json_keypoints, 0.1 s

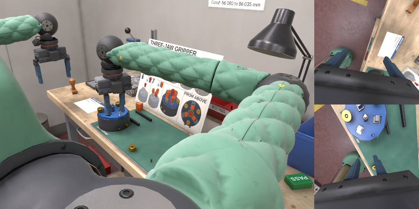R 566 285 120, 1 0 -100, 90 -44 0, 38. L 564 628 169, 1 0 -100, 98 -19 1, 105. Camera 11 -320 508, 72 55 -41, 61 -80 0
{"right": {"points": [564.9, 284.2, 240.0, 539.5, 297.4, 119.9, 591.9, 271.7, 120.1]}, "left": {"points": [563.7, 627.5, 288.9, 625.9, 616.0, 169.3, 503.0, 639.2, 168.5]}}

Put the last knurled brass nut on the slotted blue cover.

{"right": {"points": [561.4, 266.7, 237.8, 532.8, 270.7, 117.7, 590.8, 263.9, 117.9]}, "left": {"points": [563.8, 627.6, 288.8, 625.9, 616.1, 169.2, 503.1, 639.3, 168.4]}}
